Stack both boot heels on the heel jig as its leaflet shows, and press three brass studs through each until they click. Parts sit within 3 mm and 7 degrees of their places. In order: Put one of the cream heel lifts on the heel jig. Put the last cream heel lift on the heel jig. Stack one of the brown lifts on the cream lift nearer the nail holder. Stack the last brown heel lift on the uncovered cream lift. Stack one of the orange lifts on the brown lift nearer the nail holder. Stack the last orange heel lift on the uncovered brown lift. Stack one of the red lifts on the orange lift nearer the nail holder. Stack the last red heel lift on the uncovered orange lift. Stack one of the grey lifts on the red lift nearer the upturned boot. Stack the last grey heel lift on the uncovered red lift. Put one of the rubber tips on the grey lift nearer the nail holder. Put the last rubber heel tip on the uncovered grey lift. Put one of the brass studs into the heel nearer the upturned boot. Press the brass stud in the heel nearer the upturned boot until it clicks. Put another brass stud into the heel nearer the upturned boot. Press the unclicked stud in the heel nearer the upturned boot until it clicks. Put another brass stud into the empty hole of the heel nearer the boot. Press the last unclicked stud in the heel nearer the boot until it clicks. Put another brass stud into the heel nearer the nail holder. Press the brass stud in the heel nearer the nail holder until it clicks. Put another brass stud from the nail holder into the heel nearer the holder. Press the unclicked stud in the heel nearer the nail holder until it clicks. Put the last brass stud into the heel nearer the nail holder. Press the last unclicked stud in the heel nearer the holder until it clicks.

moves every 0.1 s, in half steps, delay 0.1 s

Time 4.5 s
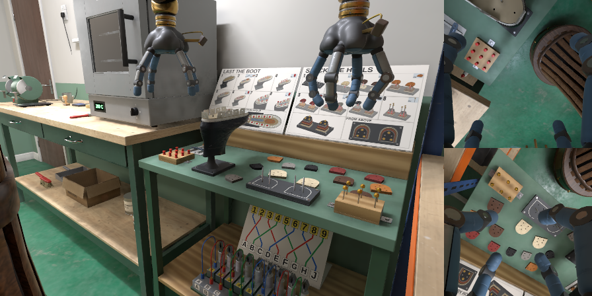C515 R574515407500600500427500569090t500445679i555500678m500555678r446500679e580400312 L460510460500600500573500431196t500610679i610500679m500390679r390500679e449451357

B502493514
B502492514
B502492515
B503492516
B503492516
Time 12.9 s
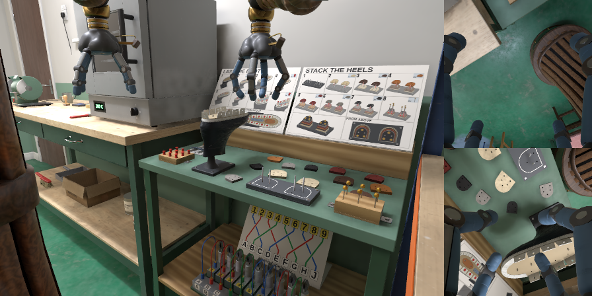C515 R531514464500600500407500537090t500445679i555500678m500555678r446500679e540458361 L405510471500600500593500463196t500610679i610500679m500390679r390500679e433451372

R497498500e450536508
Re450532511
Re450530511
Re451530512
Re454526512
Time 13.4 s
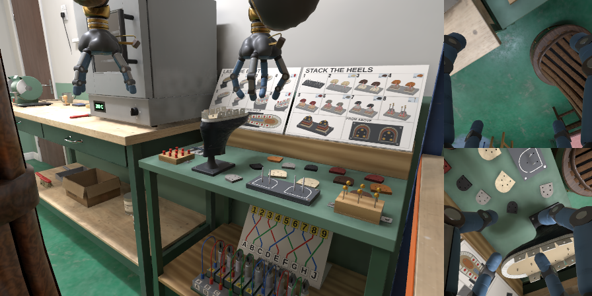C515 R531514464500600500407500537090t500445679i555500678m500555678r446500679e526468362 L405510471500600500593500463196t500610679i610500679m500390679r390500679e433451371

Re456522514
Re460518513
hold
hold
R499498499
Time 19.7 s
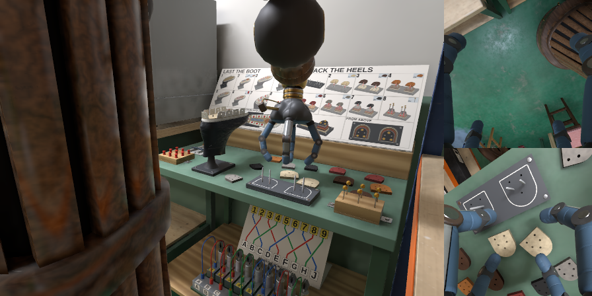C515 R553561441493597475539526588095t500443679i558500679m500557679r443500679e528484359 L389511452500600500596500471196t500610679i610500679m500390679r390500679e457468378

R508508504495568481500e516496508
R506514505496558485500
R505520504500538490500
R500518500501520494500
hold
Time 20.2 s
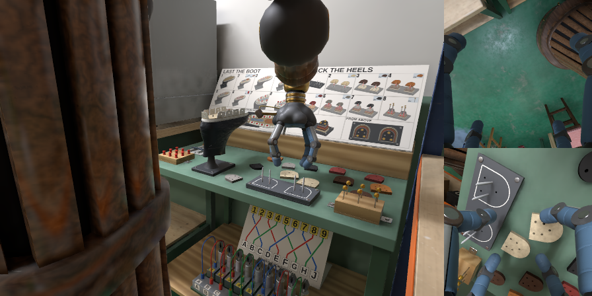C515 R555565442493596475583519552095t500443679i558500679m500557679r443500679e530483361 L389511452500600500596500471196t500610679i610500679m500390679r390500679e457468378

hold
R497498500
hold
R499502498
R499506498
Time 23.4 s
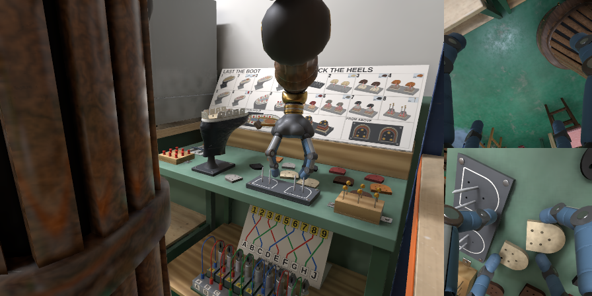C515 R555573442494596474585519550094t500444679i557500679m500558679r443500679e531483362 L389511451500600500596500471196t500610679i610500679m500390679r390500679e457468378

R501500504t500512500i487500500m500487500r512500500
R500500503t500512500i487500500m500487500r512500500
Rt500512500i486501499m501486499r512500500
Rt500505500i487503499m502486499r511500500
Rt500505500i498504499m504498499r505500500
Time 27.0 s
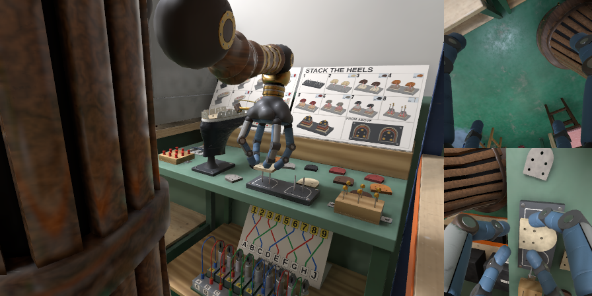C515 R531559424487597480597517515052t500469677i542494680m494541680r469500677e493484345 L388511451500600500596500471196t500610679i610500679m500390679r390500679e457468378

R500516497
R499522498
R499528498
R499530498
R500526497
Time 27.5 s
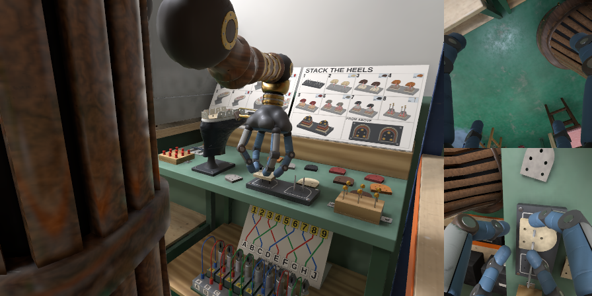C515 R531565424486597480597517515052t500469677i542494680m494541680r469500677e494484346 L388511452500600500596500471196t500610679i610500679m500390679r390500679e457468378

R500520497
R499514498
R499506498
Ri490504497m504490497
Rt500494501i496504498m504496498r494500501
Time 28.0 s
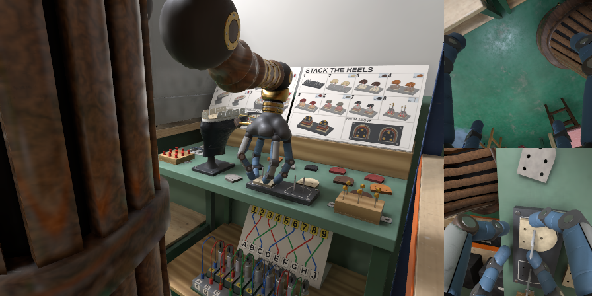C515 R531570424487597480597517515052t500469677i542494680m494541680r469500677e494485346 L389511452500600500596500471196t500610679i610500679m500390679r390500679e457468378

Rt500482502i507504499m504508499r482500502
Rt500475502i515504499m504516499r475500502
Ri516504499m504517499r479500501
Rt500490500i511503500m503512500
Rm503505500
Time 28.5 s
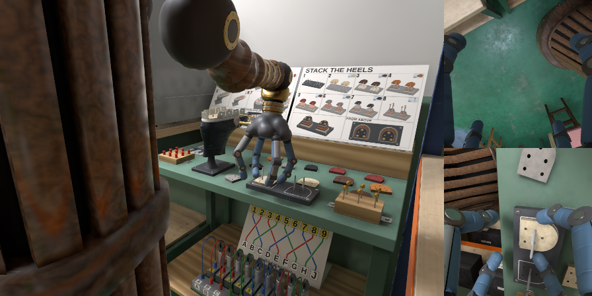C515 R531569424487597480597517515091t500444679i555498679m498555679r446500679e494485346 L388511451500600500596500471196t500610679i610500679m500390679r390500679e457468378

Ri501501500m502501500
hold
hold
R502488499
R508474504503500498500
R531456514511500494500
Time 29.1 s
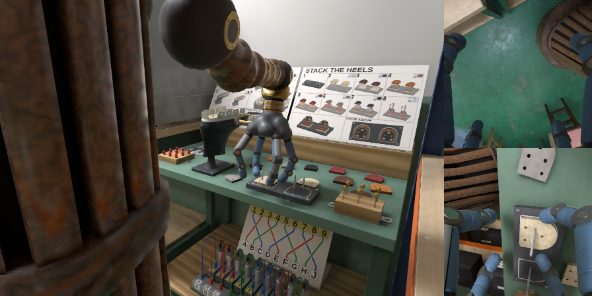C515 R531568424487597480597516515095t500443679i558500679m500558679r443500679e494485346 L389511452500600500596500471196t500610679i610500679m500390679r390500679e457468378

R555446525517500489500
R574452534522502486500
R587468537525502483500
R594492536527502479500
R595512535527504479500
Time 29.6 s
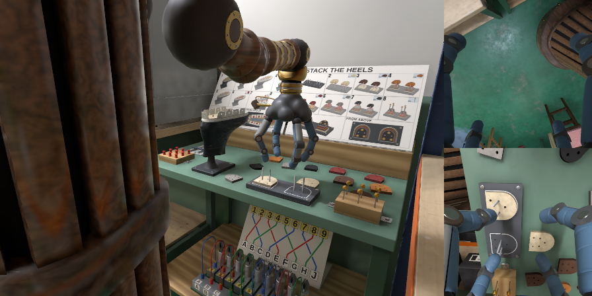C515 R551557433499600499599501516095t500443679i558500679m500558679r443500679e495485346 L388511451500600500596500471196t500610679i610500679m500390679r390500679e457468378

R595528530527504479500
R589536527527502479500
R559534517521502484500
R528526506511500491500
R507514499
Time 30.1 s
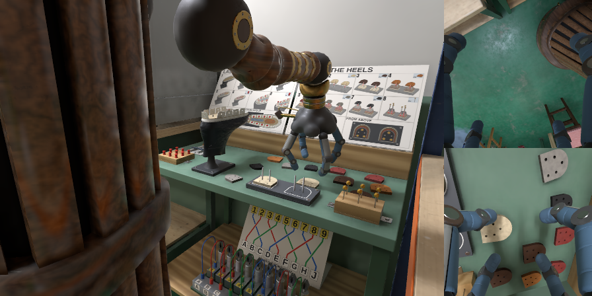C515 R573565441514597519598483511095t500443679i558500679m500558679r443500679e499485346 L389511451500600500596500471196t500610679i610500679m500390679r390500679e457468378

R499504498503500498500
hold
hold
R497512500
R496526498
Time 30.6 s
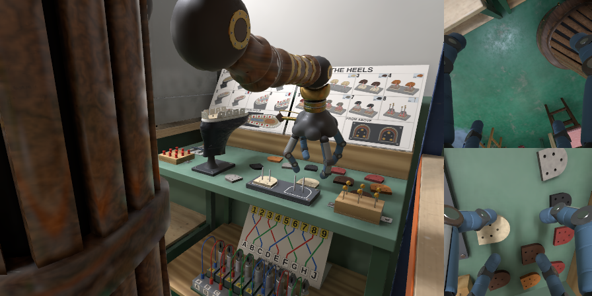C515 R574566442516597521598482511095t500443679i558500679m500558679r443500679e498485346 L389511451500600500596500471196t500610679i610500679m500390679r390500679e457468378

R498528497
R499524498t500503500i497500500m500497500r503500500
R496514495t500509500i492500500m500492500r508500500
R495502494t500513500i488500500m500488500r512500500
R495498494t500513500i488500500m500488500r512500500
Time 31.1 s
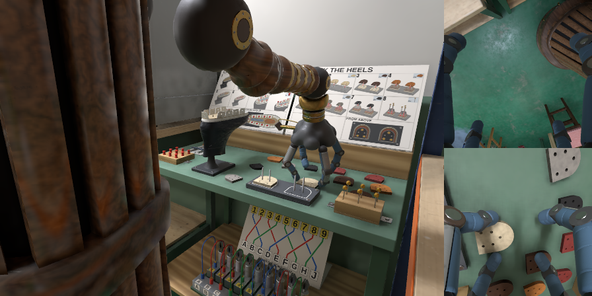C515 R573573441515597521598482511085t500449679i553500679m500553679r447500679e499485346 L389511452500600500596500471196t500610679i610500679m500390679r390500679e457468378

R495500494t500513500i488500500m500488500r512500500e494498505
Rt500513500i488500500m500488500r500499500e494500505
Rt500500499i488500500m500488500
Rt500503498i499500499m500498499r507496498
Rt500503497i500500498m500500498r511496497
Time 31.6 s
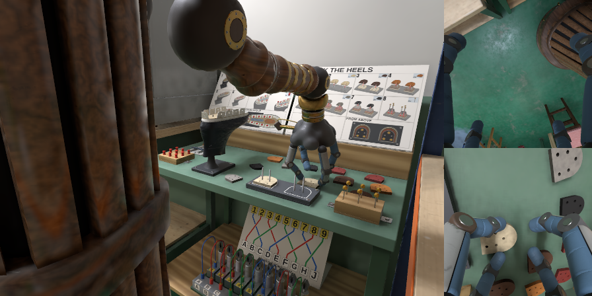C515 R572573440516597521598482511056t500460680i535500679m500536679r451503679e497485346 L388511451500600500596500471196t500610679i610500679m500390679r390500679e457468378

hold
hold
hold
hold
Re496498508
hold
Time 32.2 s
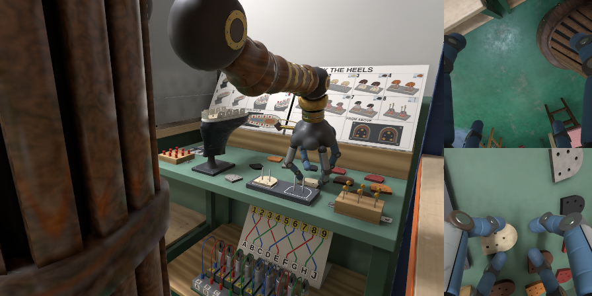C515 R572573440515597521598482511058t500460679i537500677m500537677r453505679e497485346 L389511451500600500596500471196t500610679i610500679m500390679r390500679e457468378

Re493498511
hold
R498480494e485498507
R494452489
R477432467
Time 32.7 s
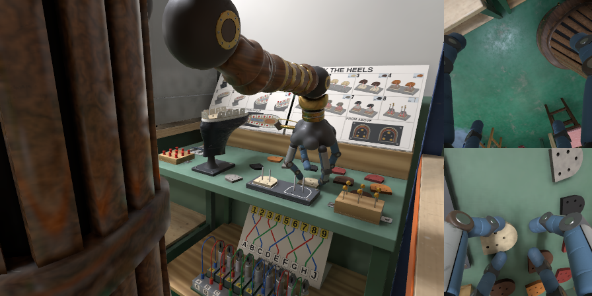C515 R572571440515597521598482511058t500459679i537500677m500537677r454505679e494484348 L389511452500600500596500471196t500610679i610500679m500390679r390500679e457468378

R455428439498498501500
R443440423
R444460422499498498500e400468479
R459484441e418470495
R480502468e452480510
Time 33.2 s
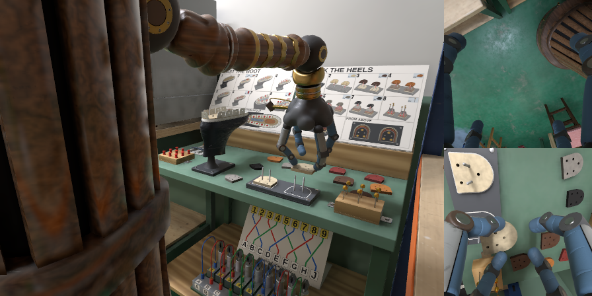C515 R561555425515597521597482513058t500459679i537500677m500537677r454505679e471478343 L388511451500600500596500471196t500610679i610500679m500390679r390500679e457468378

R493506488e480492510
hold
hold
R498500497
hold
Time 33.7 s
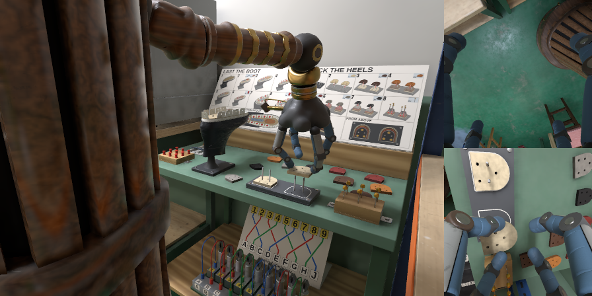C515 R559556421515597521597482513058t500459679i537500677m500537677r454505679e465476344 L389511452500600500596500471196t500610679i610500679m500390679r390500679e457468378

hold
R498502497503504500500
R498504497504508499500
R498506497
R500508497
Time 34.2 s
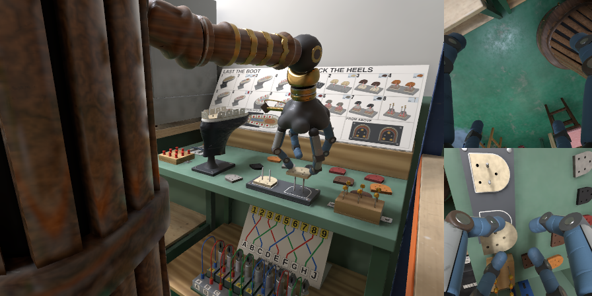C515 R558556420516596522598482510058t500459679i537500677m500537677r454505679e463475344 L388511452500600500596500471196t500610679i610500679m500390679r390500679e457468378

R500508497
R500508497
R499512498
R499516498
R499524498
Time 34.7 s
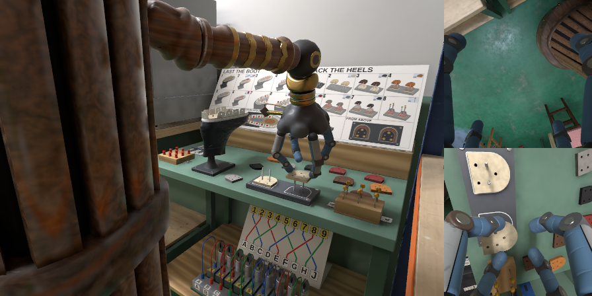C515 R558559420516596522598481509058t500459679i537500677m500537677r454505679e464475344 L388511452500600500596500471196t500610679i610500679m500390679r390500679e457468378

R499528498
R499530498
R499526498
R499520498
R499514498
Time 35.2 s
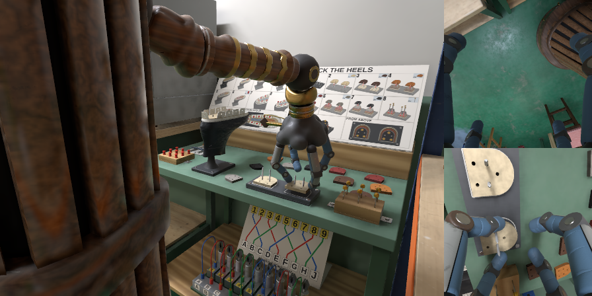C515 R558567420516596522598481509058t500459679i537500677m500537677r454505679e465476344 L388511452500600500596500471196t500610679i610500679m500390679r390500679e457468378

hold
Rr508496498
Rt500500499i505500501m500505501r503496499
Rt500490500i514500502m500514502r495496500
Rt500484500i520500502m500519502r489496500
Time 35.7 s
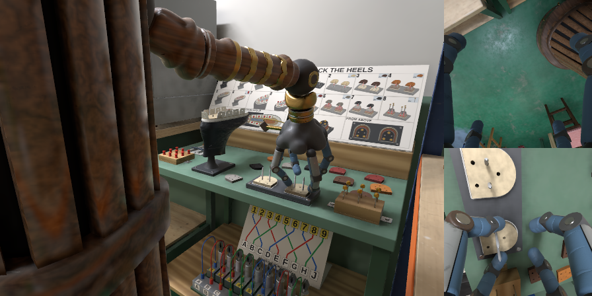C515 R558569420516596522598481509059t500459679i537500677m500538677r454505679e466476344 L388511452500600500596500471196t500610679i610500679m500390679r390500679e457468378

Rt500485501m500516501r488496500
Rt500492500r491497500
Rr496498500
Rr499499500
hold
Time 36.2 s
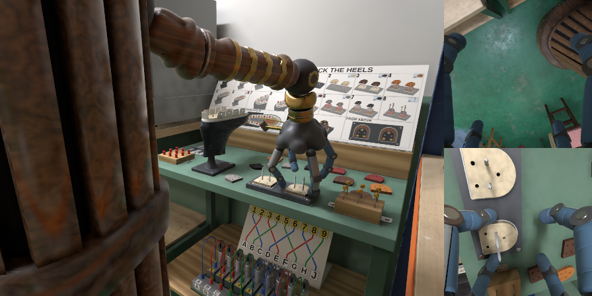C515 R558569420516596522598481509095t500443679i557500679m500557679r442500679e466476344 L388511452500600500596500471196t500610679i610500679m500390679r390500679e457468378

hold
R501488502500498500500
R505478509497492500500
R512474529490474500500
R522476548482456503500t500502500i498500500m500498500r503500500
R528484559478442504500t500503499i495500499m500495499r505500499e620538518
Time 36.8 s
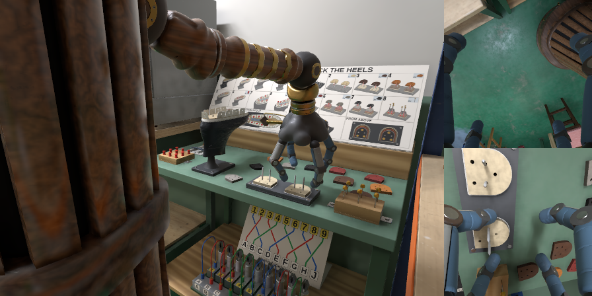C515 R560565425514597519595482524095t500443679i557500679m500557679r442500679e470478344 L388511451500600500596500471196t500610679i610500679m500390679r390500679e457468378

R532492554478434504500t500502500i498500500m500498500r502500500e630532523
R532498538479430506500e626522522
R534500524481428508500
R535502513485428509500i501500500
R536504505486428511500
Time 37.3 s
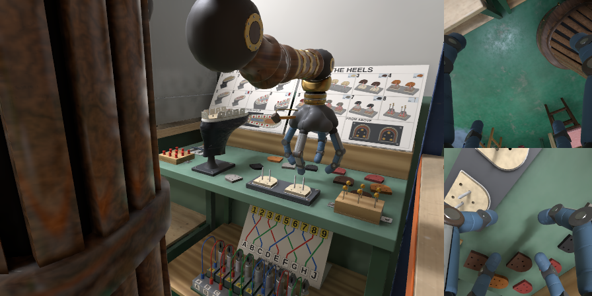C515 R569564436502600503561496579090t500445679i555500679m500555679r444500679e503485349 L389511452500600500596500471196t500610679i610500679m500390679r390500679e457468378

R541504501489430511500
R546504500489430511500
R552504498490430513500
R550506499491434515500
R537512499494454512500
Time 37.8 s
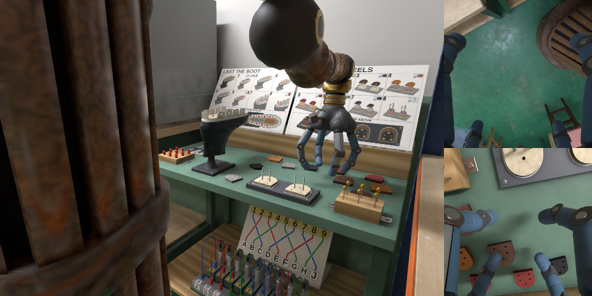C515 R581566436493599490497510599090t500445679i555500679m500555679r444500679e526484356 L389511452500600500596500471196t500610679i610500679m500390679r390500679e457468378

R520514497498476507500
R506508498500490503500
hold
hold
hold
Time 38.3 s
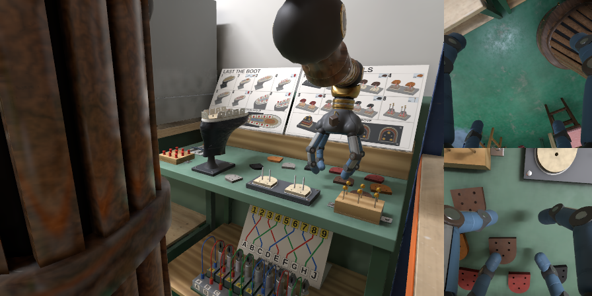C515 R586568436490599486479512597090t500445679i555500679m500555679r444500679e535482359 L389511451500600500596500471196t500610679i610500679m500390679r390500679e457468378

R497510500
R496520501
R494518499
R496512498e509498498
R498506504
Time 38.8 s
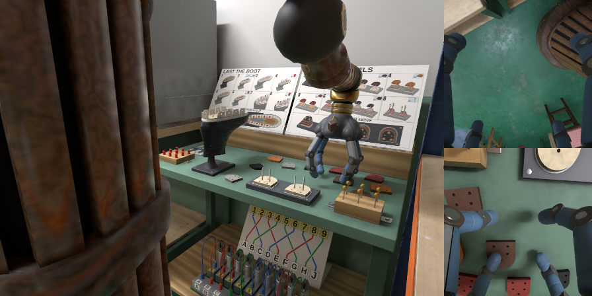C515 R585572436490599486479512597090t500445679i555500679m500555679r445500679e536482360 L389511452500600500596500471196t500610679i610500679m500390679r390500679e457468378

R497502510
R497500512
R500498513r498503501
R501490507
R498482501
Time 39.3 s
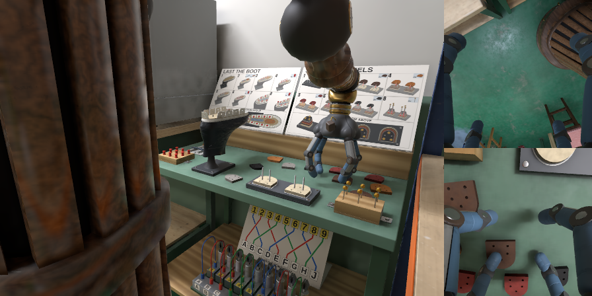C515 R586572439491599486479512597090t500445679i555500679m500555679r445500679e539481361 L389511451500600500596500471196t500610679i610500679m500390679r390500679e457468378

hold
R496492498r500499500
hold
R499498498
R502498499
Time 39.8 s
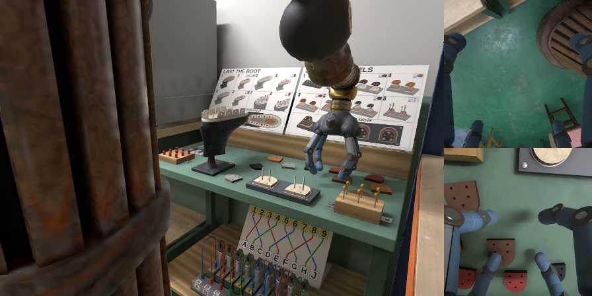C515 R585570439490599486479512597090t500445679i555500679m500555679r444500679e538481361 L389511451500600500596500471196t500610679i610500679m500390679r390500679e457468378

R511488494496500501500
R520480487492500503500
R531480481492500506500
R534484479491498507500
R520490487
